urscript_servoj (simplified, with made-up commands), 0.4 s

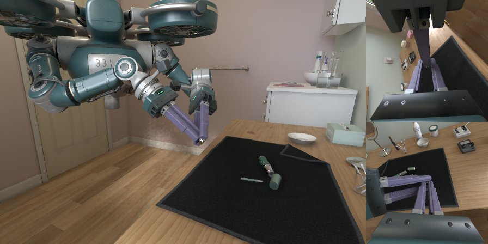R joints 57 -7 -63 81 -150 63 45, 425 182 149, 51 59 -63, 56 -78 -28, 6. L joints 10 41 -6 125 -135 65 -57, 429 192 142, 75 -34 -57, -65 -21 -73, 20. Torso joints 480. Camera 829 5 291, -91 33 -25, 33 94 0
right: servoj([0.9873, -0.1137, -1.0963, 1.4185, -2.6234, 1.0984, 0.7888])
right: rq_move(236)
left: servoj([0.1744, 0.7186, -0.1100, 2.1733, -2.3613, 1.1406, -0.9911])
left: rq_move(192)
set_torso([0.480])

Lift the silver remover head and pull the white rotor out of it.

right: servoj([0.9851, -0.0850, -1.0892, 1.4882, -2.6202, 1.1405, 0.8044])
left: rq_move(210)
